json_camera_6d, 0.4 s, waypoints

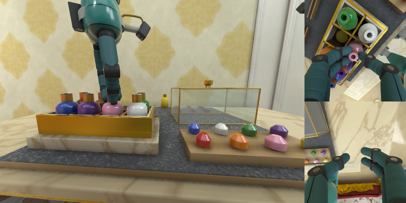R 408 -132 222, 1 99 12, 100 0 -9, 21, tips 0 -19 145, 12 19 146, -12 19 147. L -76 -14 192, 3 97 24, 44 20 -88, 11, tips 0 14 145, 12 -13 146, -12 -15 147. Base. Head 5 8. Camera 918, 0 -99 -14
{"right": {"position": [0.408, -0.132, 0.222], "rotation": [0.089, -0.123, 0.988, 0.996, -0.001, -0.089], "gripper": 0.021, "thumb": [0.000, -0.019, 0.145], "index": [0.012, 0.019, 0.146], "middle": [-0.012, 0.019, 0.147]}, "left": {"position": [-0.076, -0.014, 0.192], "rotation": [0.898, -0.130, 0.419, 0.438, 0.201, -0.876], "gripper": 0.011, "thumb": [0.000, 0.014, 0.145], "index": [0.012, -0.013, 0.146], "middle": [-0.012, -0.015, 0.147]}, "base": [0.000, 0.000, 0.000], "head": [0.087, 0.140]}

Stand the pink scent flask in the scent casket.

{"right": {"position": [0.408, -0.132, 0.222], "rotation": [0.089, -0.123, 0.988, 0.996, -0.001, -0.089], "gripper": 0.021, "thumb": [0.000, -0.020, 0.145], "index": [0.012, 0.019, 0.146], "middle": [-0.012, 0.019, 0.147]}, "left": {"position": [-0.076, -0.027, 0.189], "rotation": [0.898, -0.130, 0.419, 0.438, 0.201, -0.876], "gripper": 0.034, "thumb": [0.000, 0.026, 0.145], "index": [0.012, -0.026, 0.146], "middle": [-0.012, -0.026, 0.147]}, "base": [0.000, 0.000, 0.000], "head": [0.086, 0.139]}
